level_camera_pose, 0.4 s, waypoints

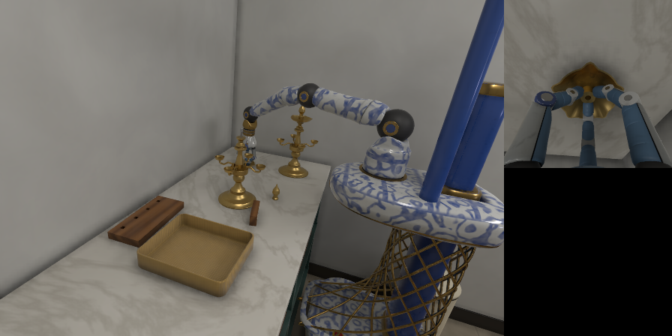R 6 532 1341, -4 100 3, -81 -5 58, 16, tips 0 -16 146, 14 9 146, -14 9 146. Base. Camera 555, 3 39 92, 100 -7 0
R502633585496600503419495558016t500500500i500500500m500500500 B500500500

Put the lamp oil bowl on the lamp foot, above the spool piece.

R502630585496600503419495558002t500515492i482489489m518488488
